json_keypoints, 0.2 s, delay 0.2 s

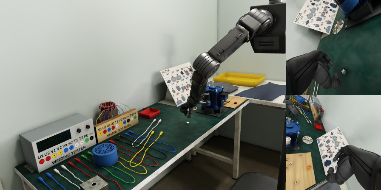R 508 -315 321, 0 0 -100, 76 65 0, 13, tips 14 22 90, 14 57 92, 5 37 62, -8 34 55, -18 33 50. L 435 252 45, 13 21 -97, -84 55 0, 14, tips 15 -21 90, 14 -59 91, 5 -36 63, -8 -34 55, -18 -33 50. Base. Camera -338 1377 627, 68 -67 -29, -72 -69 -8
{"right": {"points": [507.9, -315.3, 441.1, 495.8, -325.9, 321.0, 520.5, -304.6, 321.1], "thumb": [14.5, 21.8, 90.2], "index": [14.3, 57.2, 92.0], "middle": [5.4, 36.7, 62.4], "ring": [-8.2, 34.1, 55.3], "little": [-17.8, 33.0, 50.0]}, "left": {"points": [419.3, 227.3, 161.7, 421.2, 261.4, 45.5, 449.6, 242.8, 45.4], "thumb": [14.5, -20.9, 90.2], "index": [14.1, -58.7, 91.4], "middle": [5.1, -36.2, 62.7], "ring": [-8.5, -33.9, 55.4], "little": [-18.2, -33.4, 50.1]}, "base": [0.0, 0.0, 0.000]}

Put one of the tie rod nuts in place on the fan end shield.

{"right": {"points": [507.9, -315.3, 441.1, 495.8, -326.0, 321.1, 520.6, -304.5, 321.1], "thumb": [14.9, 22.0, 90.9], "index": [14.3, 57.2, 91.9], "middle": [5.4, 36.8, 61.9], "little": [-17.6, 33.0, 50.2]}, "left": {"points": [404.2, 210.5, 141.3, 421.2, 263.5, 33.7, 449.9, 244.9, 34.5], "thumb": [14.6, -20.7, 90.3], "index": [14.1, -58.8, 91.5], "middle": [5.1, -36.2, 62.8], "ring": [-8.7, -33.9, 55.9], "little": [-18.1, -33.4, 50.2]}, "base": [0.0, 0.2, 0.000]}
